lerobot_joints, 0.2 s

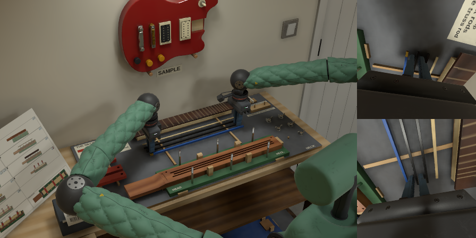R joints 120 36 -122 96 -67 75 -40, 825 -188 38, 0 0 -100, 100 -1 0, 13. L joints 103 44 -97 96 99 -90 141, 826 222 39, 0 0 -100, 100 -1 0, 13. Torso joints 485. Base. Camera -478 721 1150, 74 -35 -57, -44 -90 -1
{"right_j1.pos": 120.2, "right_j2.pos": 36.4, "right_j3.pos": -122.3, "right_j4.pos": 95.8, "right_j5.pos": -66.9, "right_j6.pos": 75.0, "right_j7.pos": -40.0, "right_grip.pos": 12, "left_j1.pos": 102.9, "left_j2.pos": 43.9, "left_j3.pos": -97.1, "left_j4.pos": 96.0, "left_j5.pos": 99.1, "left_j6.pos": -90.4, "left_j7.pos": 141.3, "left_grip.pos": 12, "t1.pos": 485.2, "forward.pos": 0.0, "left.pos": 0.0, "turn_left.pos": 0.0}

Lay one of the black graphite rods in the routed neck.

{"right_j1.pos": 120.3, "right_j2.pos": 36.5, "right_j3.pos": -122.3, "right_j4.pos": 96.1, "right_j5.pos": -67.1, "right_j6.pos": 74.7, "right_j7.pos": -39.9, "right_grip.pos": 3, "left_j1.pos": 102.8, "left_j2.pos": 43.8, "left_j3.pos": -97.1, "left_j4.pos": 95.9, "left_j5.pos": 99.1, "left_j6.pos": -90.4, "left_j7.pos": 141.3, "left_grip.pos": 0, "t1.pos": 485.2, "forward.pos": 0.0, "left.pos": 0.0, "turn_left.pos": 0.0}
